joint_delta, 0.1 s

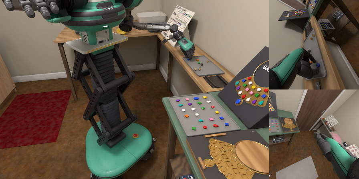R joints 66 111 -33 127 103 -76 25, 342 -377 1263, 0 0 -100, 100 0 0, 30, tips 55 104 74, 27 143 97, 5 153 102, -18 145 97, -40 123 85. L joints -41 16 48 107 67 -49 -80, 215 561 827, 16 40 -91, -93 37 0, 11, tips 15 -28 125, 15 -65 126, 6 -43 74, -10 -40 66, -22 -40 59. Torso joints 353. Base. Camera 799 -507 1334, -62 57 -55, 70 72 -4

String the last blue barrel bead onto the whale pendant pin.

R500500500500500500500499i500500500m500500499r500500500l500500500 L504500496492500505494499t500500500i500500500m500500499r500500499l500500500 B500500500
